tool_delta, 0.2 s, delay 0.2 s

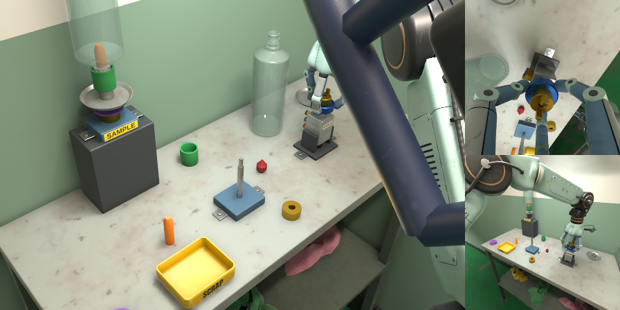R 212 583 889, -1 100 0, 53 1 -85, 43, tips 0 -31 146, 26 14 146, -26 14 146. Base. Camera 705, 2 64 77, 100 -3 0

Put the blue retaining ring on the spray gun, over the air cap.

R500500501499500524504t500497500i503501500m497501500 B500500500
